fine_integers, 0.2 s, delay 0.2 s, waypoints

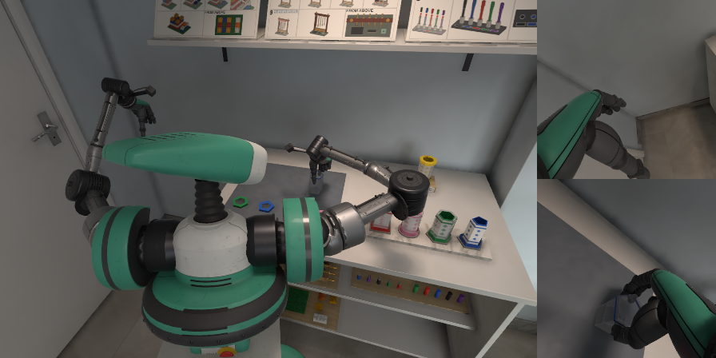R 584 -315 76, 0 1 -100, 94 -33 -1, 42, tips 15 17 124, 24 73 125, 6 76 125, -10 40 64, -21 39 58. L 669 328 286, 0 0 -100, -100 0 0, 96, tips 15 12 123, 21 -106 124, 4 -106 125, -13 -107 122, -28 -104 102. Base. Camera -386 -146 784, 81 2 -59, -1 -100 -5
58419,-31469,7585,-25548,-18138,-28,4223,1537,1733,12419,2375,7349,12527,610,7564,12513,-992,4041,6450,-2109,3914,5838,66909,32756,28646,22176,-22220,-28,9600,1513,1202,12308,2106,-10569,12422,400,-10624,12529,-1250,-10687,12156,-2811,-10442,10219,0,0,0

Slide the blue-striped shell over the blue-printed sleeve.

58447,-31516,7497,-25547,-18141,-28,2639,1737,4833,11618,2176,5649,12127,610,5964,12013,-992,4041,6150,-2009,3914,5538,66892,32783,28655,22215,-22203,-8,9600,1513,1202,12308,2106,-10569,12422,400,-10624,12529,-1250,-10687,12156,-2811,-10442,10219,-5,-4,5
